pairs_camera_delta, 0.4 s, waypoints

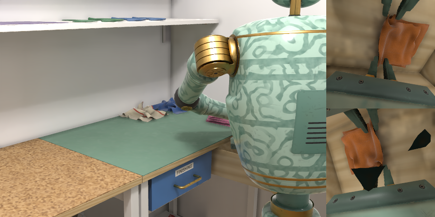R 416 214 1687, -7 99 -9, -76 1 65, 16. L 344 234 1601, 12 98 14, 75 0 -66, 16. Base. Camera 1312, 0 -97 -24

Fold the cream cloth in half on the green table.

R: position x=-14 y=-4 z=+11 rotation rx=+7.0 ry=-1.5 rz=+7.9 | L: position x=-15 y=-4 z=+11 rotation rx=+6.5 ry=-1.9 rz=+7.5 | base forward=+0 left=+0 turn_left=+0.0
